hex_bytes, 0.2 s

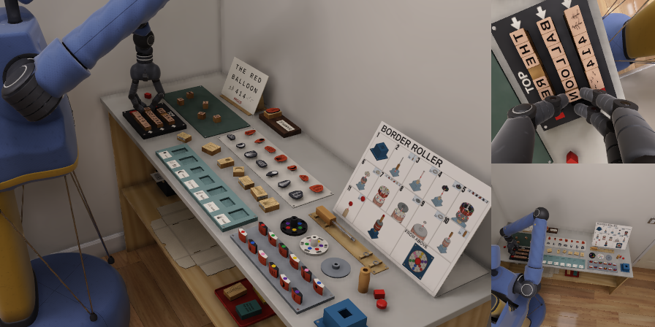R -378 1026 2116, -3 100 -5, -100 -4 -7, 13, tips 0 -19 176, 15 20 178, -15 13 176. Base. Camera 1065, 0 52 85, 100 0 0

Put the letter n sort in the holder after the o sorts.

8047FC80A800800800FFF8007CC82280086B82C800800800800800800
